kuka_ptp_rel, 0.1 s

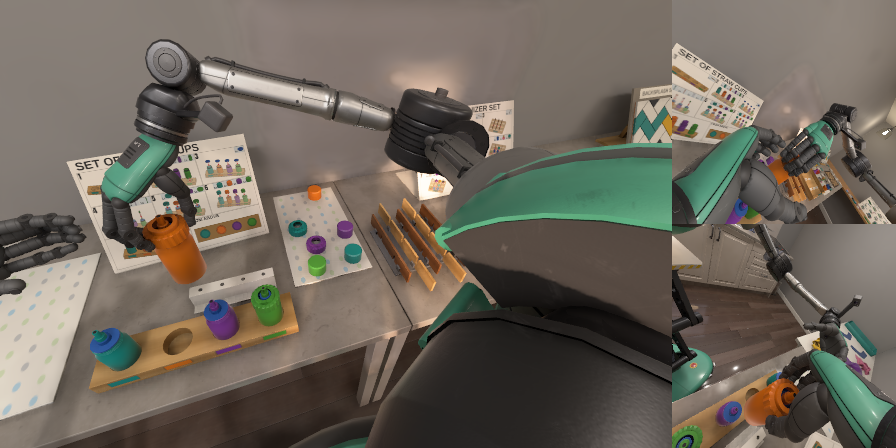R joints 82 45 -71 95 112 -77 -46, 450 -81 325, 0 1 -100, -9 100 1, 50, tips 16 11 124, 21 75 125, 4 78 125, -13 71 121, -27 88 109. L joints 47 39 -44 82 139 -64 9, 471 44 359, -60 -80 -4, -80 60 1, 84, tips 15 3 124, 21 -96 125, 4 -96 125, -12 -97 122, -27 -94 107. Torso joints 389. Base. Head -44 42. Camera 67 -58 614, 52 -52 -68, -70 -72 1

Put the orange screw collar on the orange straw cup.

R: PTP_REL {A1 0.44, A2 -1.46, A3 0.60, A4 -2.32, A5 1.42, A6 -3.19, A7 -3.92}
R: GRIP(34.6)
L: PTP_REL {A1 0.26, A2 -3.01, A3 -0.80, A4 -1.39, A5 -1.23, A6 1.46, A7 -0.21}
L: GRIP(83.6)
